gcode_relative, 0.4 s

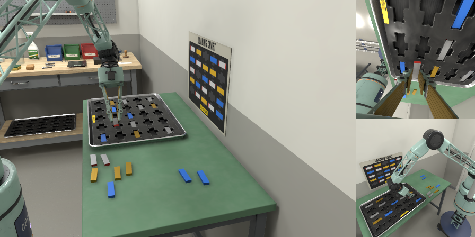R 464 558 91, -1 -58 -81, 100 -1 -1, 21. Base. Camera 380 -812 651, 26 88 -39, 96 -28 0

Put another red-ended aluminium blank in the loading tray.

G91 G1 X7.2 Y91.7 Z-0.2 A-0.1 B-0.1 C0.3 S9.9
